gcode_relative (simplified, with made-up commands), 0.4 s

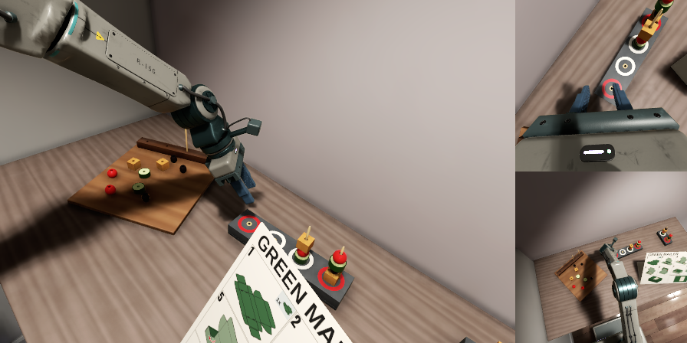R 731 -150 113, 33 -39 -86, -76 -65 0, 43. Base. Camera 363 -480 547, 61 51 -61, 68 -72 8

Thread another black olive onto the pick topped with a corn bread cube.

G91 G1 X1.9 Y70.9 Z-1.3 A0.2 B0.2 C15.3 S42.8
